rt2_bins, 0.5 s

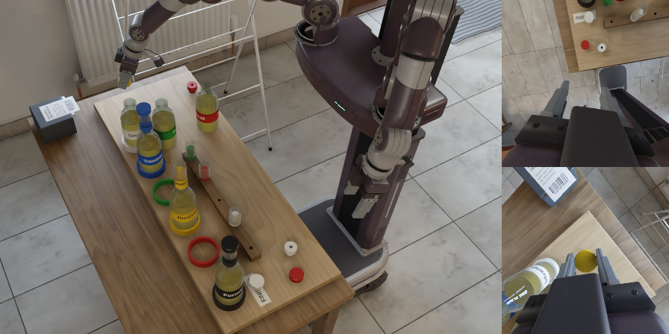R 568 -512 158, 30 -18 -94, -51 -86 0, 40. L 305 345 336, 19 -8 -98, -35 -94 1, 60. Base. Camera 985 925 1478, -35 -54 -77, -86 51 4

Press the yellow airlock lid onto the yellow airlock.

0 112 202 181 128 127 149 172 128 128 128 128 128 128 92 128 128 128
